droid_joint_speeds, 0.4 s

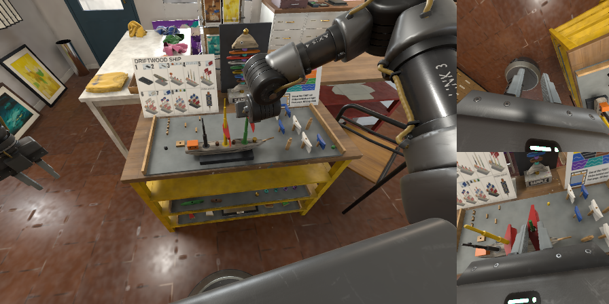R joints 114 23 -126 116 -67 -40 7, 629 -228 1051, 76 -13 -64, -13 -99 6, 20. L joints 114 47 -126 87 -74 25 -11, 526 423 1001, -11 -9 -99, 67 -74 -1, 35. Torso joints 762. Base. Camera 125 -20 1453, 62 -16 -76, -26 -97 0

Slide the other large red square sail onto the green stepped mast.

[-0.26, -0.01, -0.01, -0.10, 0.06, -0.22, -0.06, 1.00, -0.01, 0.00, 0.00, -0.01, 0.00, 0.00, 0.00, 0.68, 0.002, 0.000, 0.000, 0.000]
